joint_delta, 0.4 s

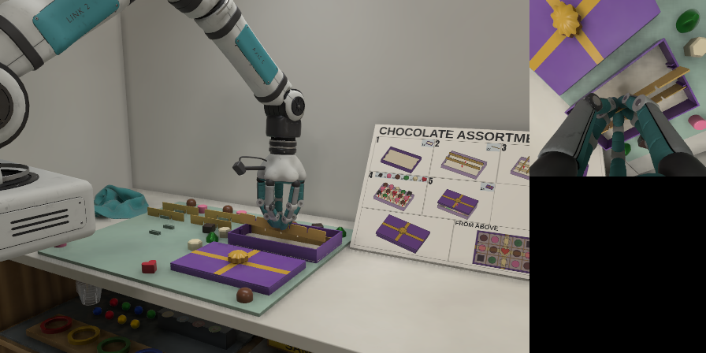R joints 5 46 88 -2 51 -12, 633 -53 71, -10 -2 -99, 98 14 -10, 9, tips 0 -10 145, 11 -3 147, 7 11 147, -7 12 147, -9 -2 150. Torso joints 734. Base. Camera -185 -714 401, 74 64 -21, 65 -76 -1

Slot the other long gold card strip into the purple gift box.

R501519495500486499491t500504498i496504497m497494497r503494497l506505496 B500500500
